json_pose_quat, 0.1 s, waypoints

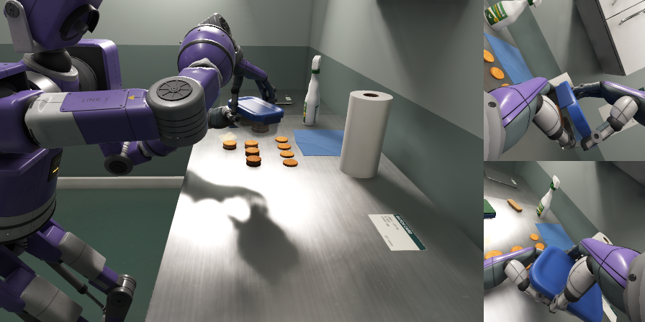R 524 142 199, 6 -1 -100, 86 50 5, 94, tips 13 -6 124, 20 104 124, 4 102 125, -12 102 122. L 523 149 174, 50 -85 18, -87 -50 2, 71, tips 9 -3 125, 18 -89 125, 2 -89 125, -14 -88 122. Camera 474 -729 450, 3 90 -43, 100 -3 1
{"right": {"position": [0.524, 0.142, 0.199], "rotation": [0.030, 0.500, 0.866, 0.009], "gripper": 0.094, "thumb": [0.013, -0.006, 0.124], "index": [0.020, 0.104, 0.124], "middle": [0.004, 0.102, 0.125], "ring": [-0.012, 0.102, 0.122]}, "left": {"position": [0.523, 0.149, 0.174], "rotation": [0.390, 0.558, -0.312, 0.663], "gripper": 0.071, "thumb": [0.009, -0.003, 0.125], "index": [0.018, -0.089, 0.125], "middle": [0.002, -0.089, 0.125], "ring": [-0.014, -0.088, 0.122]}}

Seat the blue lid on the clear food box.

{"right": {"position": [0.522, 0.141, 0.188], "rotation": [0.026, 0.499, 0.866, 0.003], "gripper": 0.080, "thumb": [0.015, 0.027, 0.126], "index": [0.020, 0.091, 0.127], "middle": [0.004, 0.091, 0.125], "ring": [-0.012, 0.097, 0.123]}, "left": {"position": [0.523, 0.149, 0.180], "rotation": [0.389, 0.553, -0.314, 0.667], "gripper": 0.057, "thumb": [0.016, -0.049, 0.120], "index": [0.020, -0.059, 0.121], "middle": [0.005, -0.074, 0.123], "ring": [-0.013, -0.081, 0.121]}}
